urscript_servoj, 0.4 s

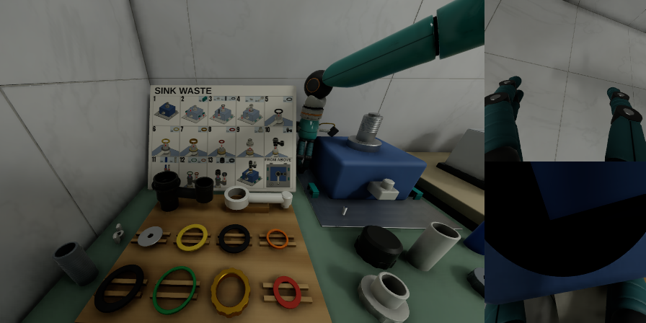R joints 72 73 -75 74 94 -64 -123, 523 -430 20, 2 5 -100, -76 65 1, 51, tips 0 -35 145, 12 35 147, -12 32 146. L joints 164 -17 43 58 98 104 -166, 357 34 902, 91 40 -9, 0 -22 -97, 126, tips 0 75 145, 12 -74 147, -12 -74 147. Torso joints 447. Base. Head -27 29. Camera 186 -42 281, 78 -40 -48, -46 -89 0
servoj([1.2528, 1.2715, -1.3144, 1.2980, 1.6476, -1.1104, -2.1498]) # right
rq_move(152) # right
set_thumb([0.000, -0.035, 0.145]) # right
set_index([0.012, 0.035, 0.147]) # right
set_middle([-0.012, 0.032, 0.146]) # right
servoj([2.8708, -0.2986, 0.7519, 1.0193, 1.7123, 1.8065, -2.8985]) # left
rq_move(0) # left
set_thumb([0.000, 0.075, 0.145]) # left
set_index([0.012, -0.074, 0.147]) # left
set_middle([-0.012, -0.074, 0.147]) # left
set_torso([0.447])
set_base([0.000, 0.000, 0.0000])
set_head([-0.4742, 0.4983])

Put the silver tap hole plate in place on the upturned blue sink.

servoj([1.2912, 1.3877, -1.2789, 1.4705, 1.6525, -1.1820, -2.0963]) # right
set_thumb([0.000, -0.036, 0.145]) # right
set_index([0.012, 0.034, 0.147]) # right
set_middle([-0.012, 0.033, 0.147]) # right
servoj([2.8698, -0.2994, 0.7518, 1.0205, 1.7119, 1.8067, -2.8990]) # left
set_base([0.000, 0.000, -0.0001])
